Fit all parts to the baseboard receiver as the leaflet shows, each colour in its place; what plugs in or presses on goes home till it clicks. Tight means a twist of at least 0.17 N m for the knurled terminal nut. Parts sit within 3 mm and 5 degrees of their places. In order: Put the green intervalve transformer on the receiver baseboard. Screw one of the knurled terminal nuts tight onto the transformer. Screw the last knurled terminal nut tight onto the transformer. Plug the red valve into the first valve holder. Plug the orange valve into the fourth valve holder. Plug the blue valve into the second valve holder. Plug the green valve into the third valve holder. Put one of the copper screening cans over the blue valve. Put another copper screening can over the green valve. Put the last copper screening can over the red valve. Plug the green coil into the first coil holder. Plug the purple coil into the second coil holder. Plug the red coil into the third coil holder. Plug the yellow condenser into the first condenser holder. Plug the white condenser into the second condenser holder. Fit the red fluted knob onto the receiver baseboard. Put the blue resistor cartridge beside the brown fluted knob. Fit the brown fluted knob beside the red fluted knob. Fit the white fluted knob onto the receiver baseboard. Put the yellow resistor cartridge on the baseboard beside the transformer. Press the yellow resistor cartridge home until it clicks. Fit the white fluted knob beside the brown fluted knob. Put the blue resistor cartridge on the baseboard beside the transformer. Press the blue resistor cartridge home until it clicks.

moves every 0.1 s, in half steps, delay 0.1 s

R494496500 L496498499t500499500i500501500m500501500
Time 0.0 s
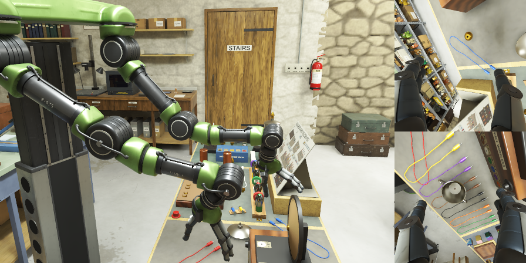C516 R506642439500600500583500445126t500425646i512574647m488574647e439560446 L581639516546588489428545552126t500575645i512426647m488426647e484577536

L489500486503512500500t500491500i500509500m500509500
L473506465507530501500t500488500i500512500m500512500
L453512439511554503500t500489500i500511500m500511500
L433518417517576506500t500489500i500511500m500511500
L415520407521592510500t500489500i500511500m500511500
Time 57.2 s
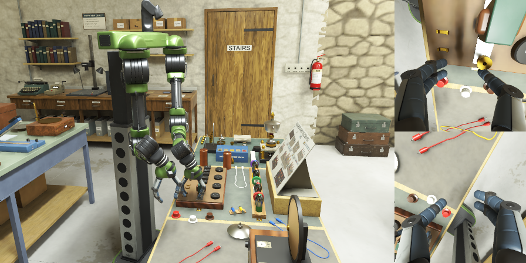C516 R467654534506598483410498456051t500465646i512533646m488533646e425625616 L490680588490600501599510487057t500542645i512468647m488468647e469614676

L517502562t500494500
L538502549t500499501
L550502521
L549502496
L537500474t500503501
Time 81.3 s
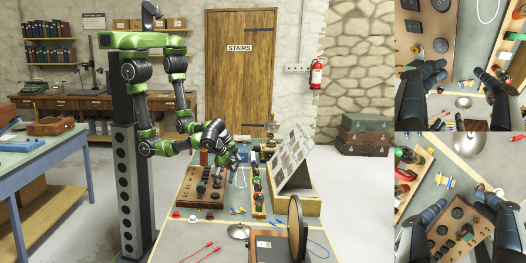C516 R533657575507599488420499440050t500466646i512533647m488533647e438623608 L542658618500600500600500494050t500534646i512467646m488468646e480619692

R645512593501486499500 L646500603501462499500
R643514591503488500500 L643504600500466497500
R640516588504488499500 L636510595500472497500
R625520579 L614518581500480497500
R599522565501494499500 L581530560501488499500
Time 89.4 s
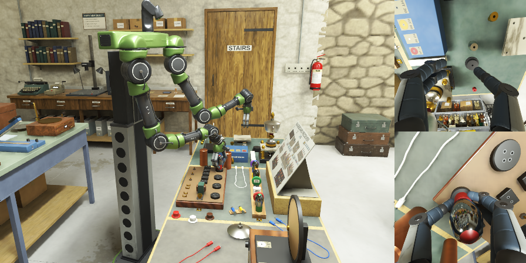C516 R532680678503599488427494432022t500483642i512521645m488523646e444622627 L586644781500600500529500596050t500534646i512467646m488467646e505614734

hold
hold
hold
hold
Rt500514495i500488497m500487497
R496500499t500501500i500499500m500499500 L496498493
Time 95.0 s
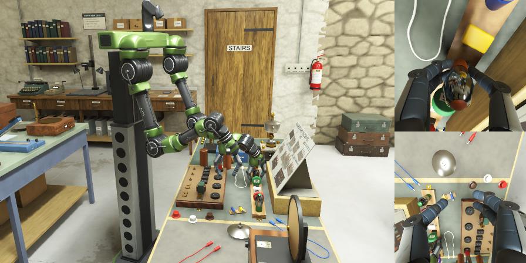C516 R530637555494599490400495505047t500468645i512531646m488531647e449620601 L581687644500600500597500522026t500521646i512479647m488478647e497615693

R457504410497524500500 L497502503t500473486i500521491m500522491
R471508441497518500500 L497494503t500471485i500522491m500523490
R483508469 L497482503i500523491m500524490
L499466501
L497450500t500473487
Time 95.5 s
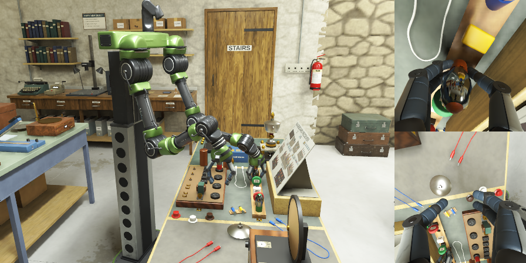C516 R522638537492599491403495522047t500468645i512531646m488531647e449620596 L581686644500600500597500522022t500519644i512480646m488479646e496615693

R497498503500500500500 L483430489
L460408469
L433400445500500503500
L408408426
L386428410500500506500
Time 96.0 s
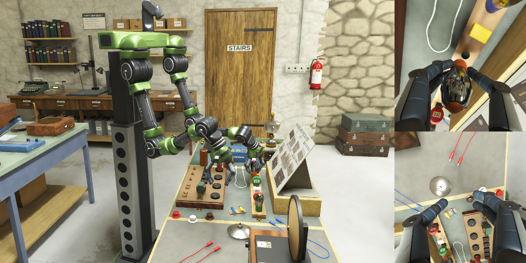C516 R521638537492599491403495522047t500468645i512531646m488531647e449620596 L576672640500600500597500522022t500519644i512480646m488479646e493616693

L376448400
L371464395499500504500
L369478393499500504500
L368494395499500504500
L368508395500500506500
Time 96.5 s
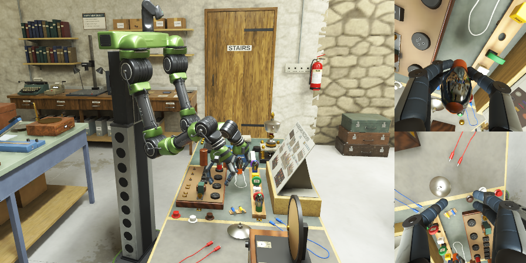C516 R521638537492599491403495522047t500468645i512531646m488531647e449620596 L552661620498600499597502522022t500519644i512480646m488479646e486616687

L372524396499500504500
L378540402499500504500
L398554418
L426562444
L457554469
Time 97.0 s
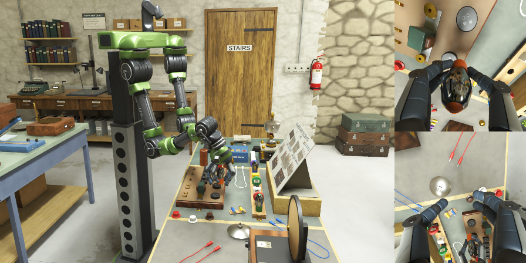C516 R521638537492599491403495522047t500468645i512531646m488531647e449620596 L526667599496600499597504522022t500519644i512480646m488479646e480613676

L480534489
L493514499499500501500
hold
hold
hold
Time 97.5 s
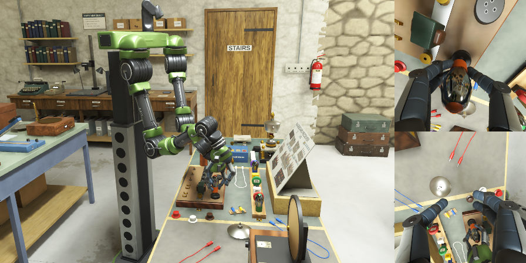C516 R521638537492599491403495522047t500468645i512531646m488531647e449620596 L521674595495600499597505522022t500519644i512480646m488479646e479612673

hold
hold
Lt500474488m500525490
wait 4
R499496504
hold
hold
hold
L500508506499500499500
L501520507496500496500
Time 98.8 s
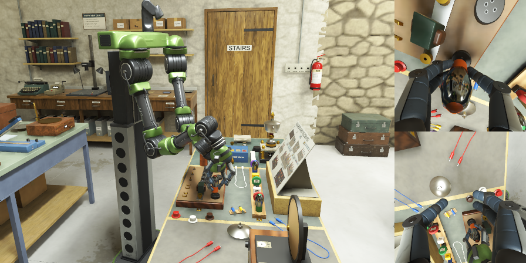C516 R521638537492599491403495522047t500468645i512531646m488531647e449620596 L521674595495600499597505522022t500519644i512480646m488480646e479612673

L501530507
L500530506
L499524504m500525488
hold
hold
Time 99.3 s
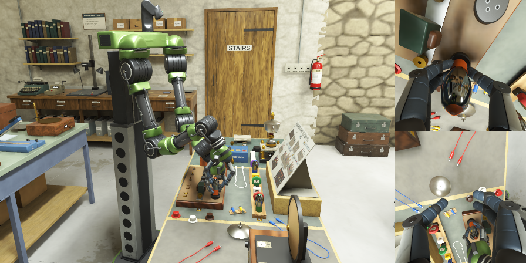C516 R521637537492599491403495522047t500468645i512531646m488531647e449620596 L521678595497600497597504523022t500519644i512480646m488480646e479612674

hold
L497524503
L497534503
L497536503t500473486m500523491
hold
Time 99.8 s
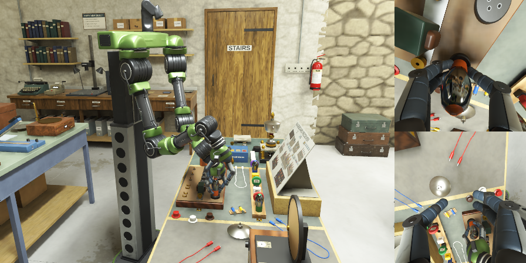C516 R521637537492599491403495522047t500468645i512531646m488531647e449620596 L521680595497600497597504523022t500518644i512480645m488480645e479612674

hold
hold
L497510503
L497496503
L497494503
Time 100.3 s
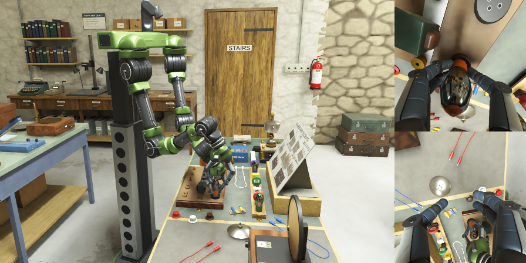C516 R521638538492599491403495522047t500468645i512531646m488531647e449620596 L521680595496600497597504523022t500518643i512480645m488479645e479612674

L499494501
hold
hold
hold
hold
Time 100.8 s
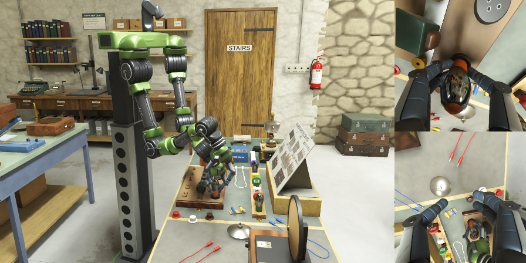C516 R521638537492599491403495522047t500468645i512531646m488531647e449620596 L521679595496600497597504523022t500518643i512480646m488479646e479613675

R470512502503494500500t500498500i500502500m500502500 Lt500486494i500512496m500513496
R438526503507490499500 L499498501t500500499i500501500m500501500
R397542508510482496500 L499496501t500502500i500499500m500499500
R374546513513478493500 L499492501t500502500i500498500m500497500
R377542519513478490500 L499478501t500503500i500496500m500496500
R398534523511482489500 L499460501t500508501i500492500m500492500
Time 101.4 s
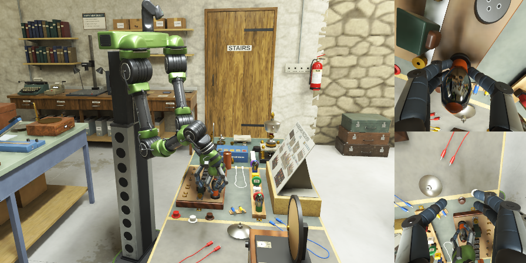C516 R508643538495600495401496514050t500466645i512533646m488533647e439622601 L521679595496600497597504522027t500521643i512478646m488477646e479612675

R435520520507488493500 L499436504t500511501i500492500
L499418504t500508501
L500404503t500505501m500497500
L500398503t500503501i500497500m500497500
R499500501500500500500 L499396501
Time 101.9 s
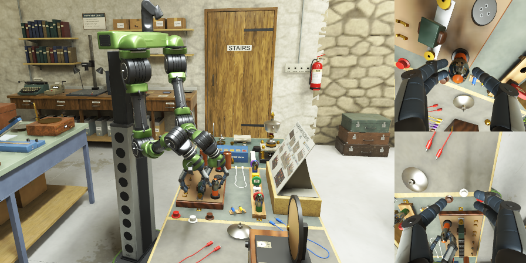C516 R495648541500600500400500505050t500466645i512533646m488533647e431624608 L521666595497600497597504522045t500531644i512469646m488469646e479613675

L497402503
R497498503 L497424503
L497450503
L500474503t500501500
hold
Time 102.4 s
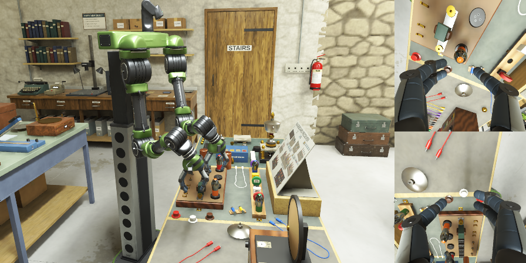C516 R495648541500600500400500505050t500466645i512533646m488533647e431624608 L521649595496600497597504522049t500533645i512467646m488467646e479612673

R500498503
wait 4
L499500504
hold
hold
hold
B500499501
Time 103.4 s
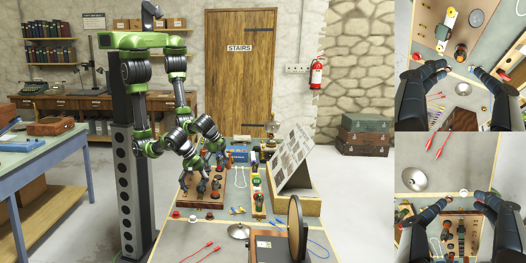C516 R495648541500600500400500505050t500466645i512533646m488533647e431624608 L521648595496600497597504522050t500534645i512467646m488467646e479611673

B497492510
B492479526
B487465544
B484455555
B483453557
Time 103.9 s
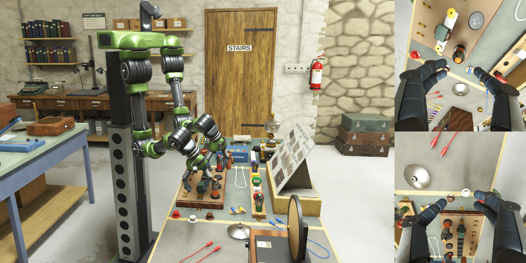C516 R499647541500600499400500498050t500466645i512533646m488533647e430624602 L522648597496600497596505529050t500534645i512467646m488467646e474611670

B484457552
B488468540
B493483522
hold
hold
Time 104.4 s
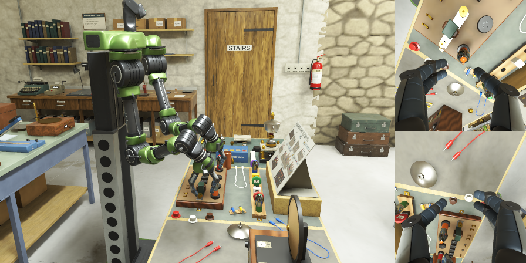C516 R506648536500600500402500482050t500466645i512533646m488533647e429624587 L519648595497600497590504544050t500534645i512467646m488467646e461612662

hold
hold
hold
hold
hold
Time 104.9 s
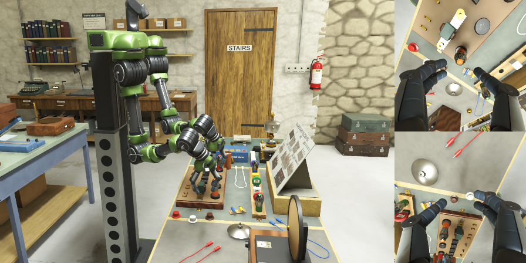C516 R506648538500600500402500482050t500466645i512533646m488533647e429624588 L520648597497600496590504544050t500534645i512467646m488467646e461611663

hold
hold
hold
hold
hold
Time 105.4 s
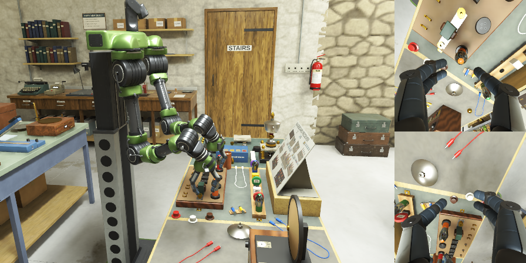C516 R506648538500600500402500482050t500466645i512533646m488533647e429624588 L520648597497600496590504544050t500534645i512467646m488467646e461611662

R501498501 L501498504
R523498514500498500500 L519500527
R550500529500494500500 L543500556500502500500
R584506546500490500500 L571506590500506500500
R608512559500484500500 L594510616501508499500
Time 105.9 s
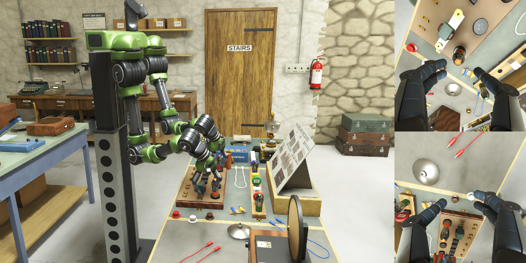C516 R508648538500600500402500482050t500466645i512533646m488533647e430624587 L521648598497600497590504544050t500534645i512467646m488467646e462612664

R625518567500478500500 L604516631501510499500
R632522569499474499500 L610518637503512497500
R633524570500470497500 L610520639503514497500
R635526571500470497500 L611520638501514496500
R635528571501470499500 L610522639501514496500
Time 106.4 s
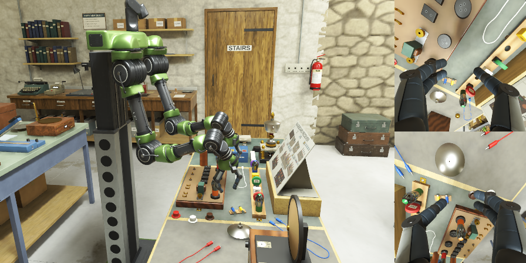C516 R534652551499600500406499467050t500466645i512533646m488533647e444621583 L543651625497600498593503537050t500534645i512467646m488467646e466615676

R633530570501472499500 L611524638501514496500
R629532569501474499500 L611526638503514497500
R619536564500478497500 L611526638503514497500
R596536553500486497500 L608530635501512496500
R569534538500492497500 L602532630501510496500
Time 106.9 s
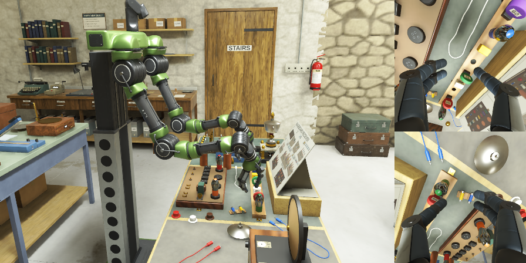C516 R562659565499600500414499449050t500466645i512533646m488533647e465613581 L567656653498600499596502527050t500534645i512467646m488467646e474615685

R540524522 L584534608501508496500
L563532582
L534522548
L514510523
hold
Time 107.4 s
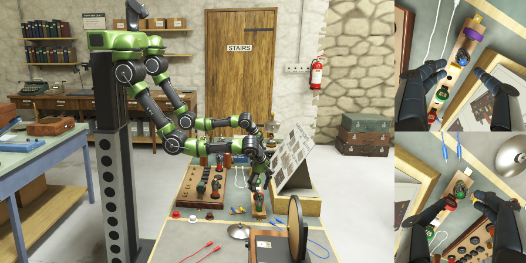C516 R571664570500600500416500446050t500466645i512533646m488533647e472609581 L583663673499600500598501522050t500534645i512467646m488467646e483611691

L499500501
hold
hold
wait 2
R499498499 L497498497
hold
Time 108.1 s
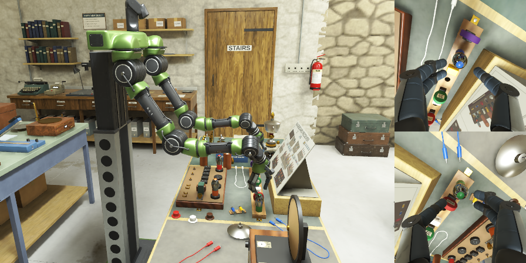C516 R571664570500600500416500446050t500466645i512533646m488533647e472609581 L585664674500600500598500522050t500534645i512467646m488467646e483611692

hold
hold
R497498500
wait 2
L499534501
L499570504
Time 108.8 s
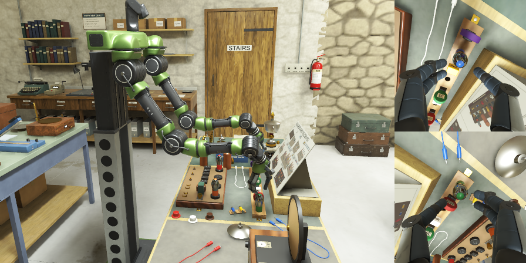C516 R571664570500600500416500446050t500466645i512533646m488533647e472609581 L585664674500600500598500522050t500534645i512467646m488467646e483611691

L499598504
L499600504t500496500i500503500m500504500
L497588503i500504500
L496574501t500492500i500508500m500508500
L497548500t500489500i500511500m500511500
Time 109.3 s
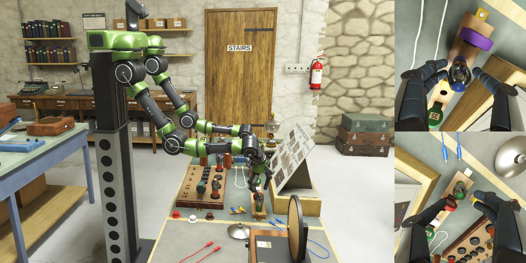C516 R571664570500600500416500446050t500466645i512533646m488533647e472609581 L585682674500600500598500522044t500531645i512470646m488470646e484610691

Lt500489500i500511500m500511500
L497508500t500495500i500504500m500503500
L497502500t500493498i500505499m500505499
Lt500483493i500512496m500514495
L499498501t500472486i500521492m500523491
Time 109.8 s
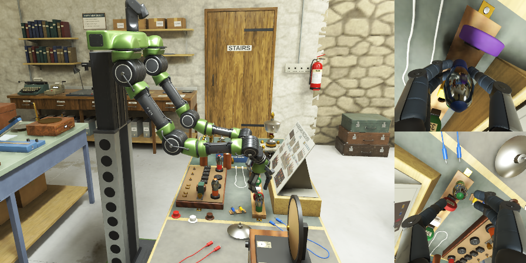C516 R571664570500600500416500446050t500466645i512533646m488533647e472609581 L585687674500600500598500522025t500521645i512479646m488479646e486610691

L499486501t500473486i500522491m500523490
L496474501t500473487i500523491m500525490
L489468497
L477466492
L449466478499500501500
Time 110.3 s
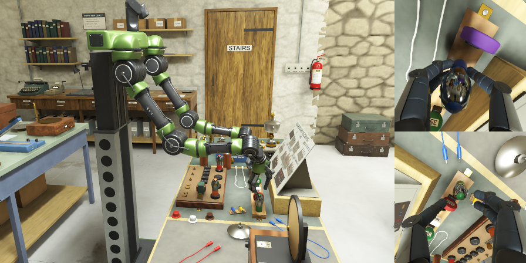C516 R571664570500600500416500446050t500466645i512533646m488533647e472609581 L584684674500600500597500522022t500519643i512480646m488479646e484610691

L416466465
L382466451499500504500
L357464440500500506500
L343464434500500506500
L336468430499500507500
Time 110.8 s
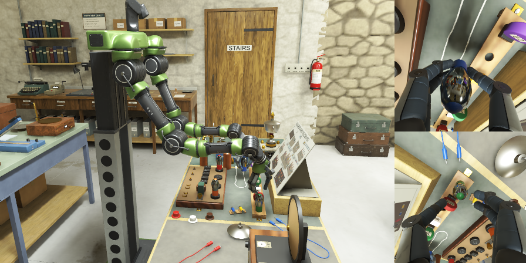C516 R571664570500600500416500446050t500466645i512533646m488533647e472609581 L564677665499600500597501522022t500519643i512480646m488479646e469618692

L336474430499500507500
L344482433499500507500
L367494444
L398506458
L436510473
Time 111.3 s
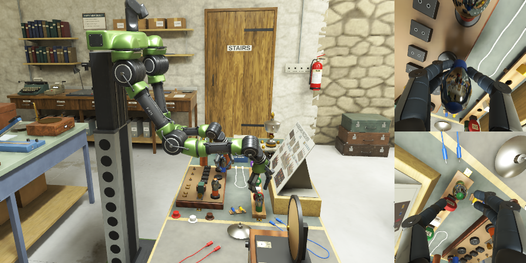C516 R571664570500600500416500446050t500466645i512533646m488533647e472609581 L533673652496600499597505522022t500519643i512480646m488479646e448624696

hold
hold
hold
Lt500475488
hold
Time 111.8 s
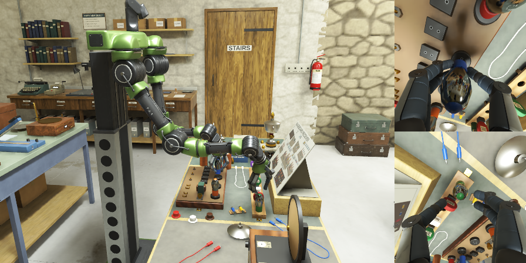C516 R571664570500600500416500446050t500466645i512533646m488533647e472609581 L527674649495600499597505522022t500519643i512480646m488479646e444624698

hold
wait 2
L500510503
L501522504499500499500
L500532506
L499532504
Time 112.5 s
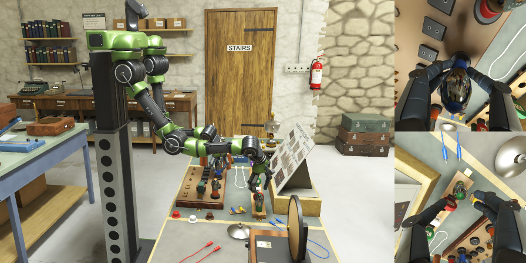C516 R571664570500600500416500446050t500466645i512533646m488533647e472609581 L528676650495600499597505522022t500519643i512480646m488479646e444624698

L497526503
hold
hold
hold
L497524500t500476489i500524490m500526489
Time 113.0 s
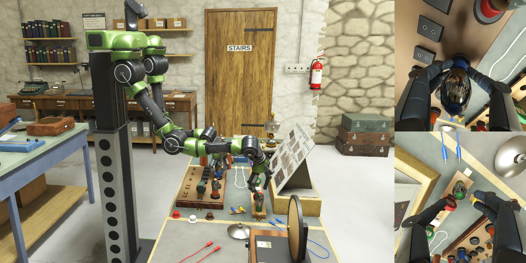C516 R571664570500600500416500446050t500466645i512533646m488533647e472609581 L528679650495600498597505522022t500518643i512480646m488479646e444624698

L497536500
L497530500
Lt500474488i500522492m500524491
hold
hold
